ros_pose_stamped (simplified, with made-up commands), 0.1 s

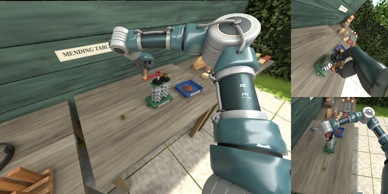R 612 -230 288, 2 -15 -99, 43 -89 14, 13, tips 15 32 124, 23 58 125, 6 61 126, -10 43 56, -22 42 50. Base. Head -23 42. Camera 131 -35 577, 68 -28 -68, -39 -92 0
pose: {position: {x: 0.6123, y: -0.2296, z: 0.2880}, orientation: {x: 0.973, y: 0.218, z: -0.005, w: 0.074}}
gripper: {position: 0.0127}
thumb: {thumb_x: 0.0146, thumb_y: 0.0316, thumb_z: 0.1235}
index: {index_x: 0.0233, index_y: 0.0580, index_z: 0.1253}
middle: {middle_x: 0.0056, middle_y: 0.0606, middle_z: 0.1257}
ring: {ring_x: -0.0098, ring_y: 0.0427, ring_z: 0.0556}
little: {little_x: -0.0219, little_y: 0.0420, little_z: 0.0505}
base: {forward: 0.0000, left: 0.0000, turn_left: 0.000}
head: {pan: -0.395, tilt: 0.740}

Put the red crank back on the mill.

pose: {position: {x: 0.6121, y: -0.2290, z: 0.2763}, orientation: {x: 0.972, y: 0.224, z: -0.005, w: 0.073}}
gripper: {position: 0.0003}
thumb: {thumb_x: 0.0148, thumb_y: 0.0448, thumb_z: 0.1195}
index: {index_x: 0.0219, index_y: 0.0512, index_z: 0.1231}
middle: {middle_x: 0.0054, middle_y: 0.0500, middle_z: 0.1201}
ring: {ring_x: -0.0099, ring_y: 0.0429, ring_z: 0.0553}
little: {little_x: -0.0215, little_y: 0.0420, little_z: 0.0505}
